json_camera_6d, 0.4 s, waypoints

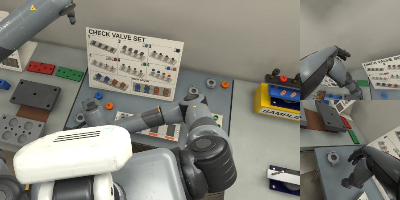R -254 65 1042, 1 43 91, -43 -81 39, 57, tips 17 10 124, 27 83 125, 6 83 125, -13 41 66. L -243 -290 714, 0 42 91, 21 89 -41, 96, tips 17 13 122, 29 -106 123, 6 -107 125, -18 -107 121. Camera 1032, 0 -42 -91
{"right": {"position": [-0.254, 0.065, 1.042], "rotation": [-0.901, 0.395, -0.180, -0.434, -0.815, 0.385], "gripper": 0.057, "thumb": [0.017, 0.010, 0.124], "index": [0.027, 0.083, 0.125], "middle": [0.006, 0.083, 0.125], "ring": [-0.013, 0.041, 0.066]}, "left": {"position": [-0.243, -0.290, 0.714], "rotation": [0.978, -0.189, 0.087, 0.209, 0.888, -0.411], "gripper": 0.096, "thumb": [0.017, 0.013, 0.122], "index": [0.029, -0.106, 0.123], "middle": [0.006, -0.107, 0.125], "ring": [-0.018, -0.107, 0.121]}}

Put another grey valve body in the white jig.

{"right": {"position": [-0.321, 0.067, 1.054], "rotation": [-1.000, 0.031, -0.005, -0.030, -0.905, 0.423], "gripper": 0.057, "thumb": [0.017, 0.010, 0.124], "index": [0.027, 0.083, 0.125], "middle": [0.006, 0.083, 0.125], "ring": [-0.013, 0.041, 0.066]}, "left": {"position": [-0.243, -0.290, 0.714], "rotation": [0.978, -0.189, 0.086, 0.208, 0.888, -0.410], "gripper": 0.096, "thumb": [0.017, 0.013, 0.122], "index": [0.029, -0.106, 0.123], "middle": [0.006, -0.107, 0.125], "ring": [-0.018, -0.107, 0.121]}}
